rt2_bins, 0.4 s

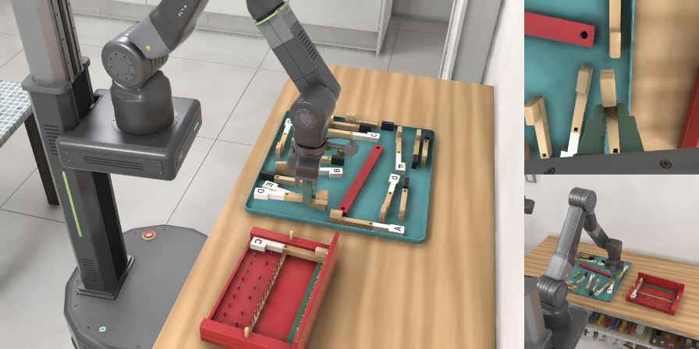R 497 -167 67, 0 0 -100, 2 -100 0, 12. Base. Camera 610 -1197 965, -16 76 -63, 98 20 -1

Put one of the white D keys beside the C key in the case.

0 133 78 165 128 127 113 255 128 128 128
